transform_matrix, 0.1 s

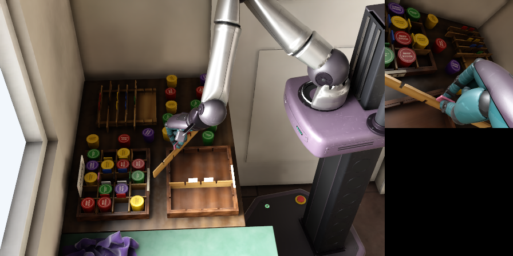R 498 -29 113, 2 -2 -100, 61 -79 3, 0, tips 15 41 124, 16 53 125, 6 45 62, -10 43 56, -22 41 51. Base. Camera 687 1018 1287, -15 -68 -72, -98 22 0
matrix: 0.793 0.609 0.021 0.498 0.609 -0.793 -0.024 -0.029 0.002 0.032 -0.999 0.113; gripper: 0.000; thumb: 0.015 0.041 0.124; index: 0.016 0.053 0.125; middle: 0.006 0.045 0.062; ring: -0.010 0.043 0.056; little: -0.022 0.041 0.051
base: 0.000 0.000 0.000

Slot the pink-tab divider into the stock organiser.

matrix: 0.643 0.766 0.027 0.495 0.766 -0.642 -0.015 -0.003 0.006 0.030 -1.000 0.113; thumb: 0.018 0.063 0.113; index: 0.021 0.029 0.113; middle: 0.006 0.044 0.063; little: -0.021 0.041 0.052
